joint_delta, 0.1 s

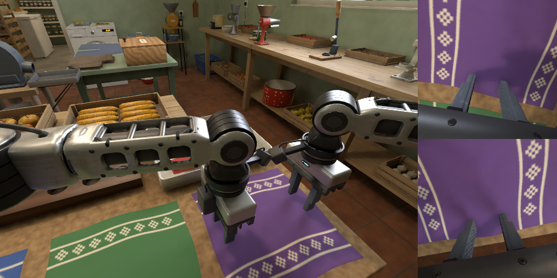R joints 90 69 -93 120 89 -87 -50, 371 -280 803, -1 0 -100, 98 19 -1, 38. L joints 85 -1 -88 94 85 -92 16, 340 -92 802, 0 0 -100, -98 -18 0, 38. Torso joints 275. Base. Head -12 35. Camera 126 -18 1165, 80 -17 -57, -21 -98 0

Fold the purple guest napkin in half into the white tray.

R490502495501490513501500 L494500491501493508501500 T501 B500500500 E501500
